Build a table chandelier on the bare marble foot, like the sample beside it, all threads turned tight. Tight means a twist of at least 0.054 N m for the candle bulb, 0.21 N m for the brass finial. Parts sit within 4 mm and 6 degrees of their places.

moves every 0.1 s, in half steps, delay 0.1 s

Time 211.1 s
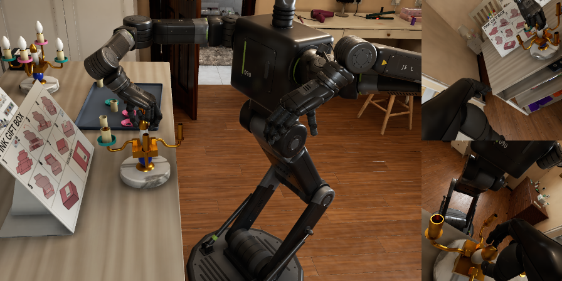C532 R460651514501600500600499506033t514523624i524571625m506570625r490540566l479539560e447602584 L556617452499600500597501523096t515512623i521394624m504394625r487393622l472396602e655584465

R499500504
hold
Ri500499500
Rt501504500i500495500m500495500
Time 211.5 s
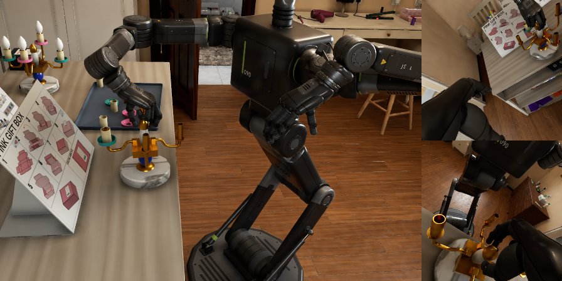C532 R459651514500600500600500506033t514523624i524571625m506570625r490540566l479539560e447602584 L555617452500600500597501522096t515512623i521394624m504394625r487393622l472396602e655584465

hold
Rt500504500i500495500m500495500
Rt500503500i500495500m500495500
Rt500504500
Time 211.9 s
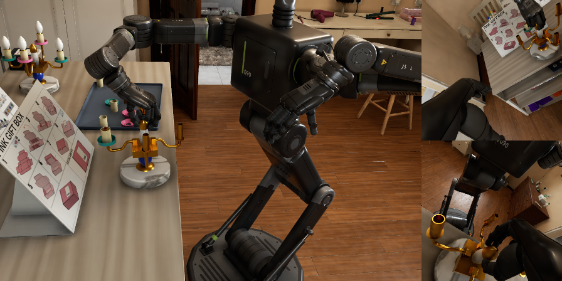C532 R459651514500600500600500506024t515527624i524565625m506566625r490540566l479539560e447602584 L555617452499600500597501523096t515512623i521394624m504394625r487393622l472396602e655584465

Rt500502500i500499500m500499500
Rt501506498i499498499m500497498r500500499l500500498
Rt501511497i499496498m500495497r500500497l501500497
R497500501500528500500t501510497
R497500501500570500500t500507498i500497499m500496498r500500497l501501497e490496562
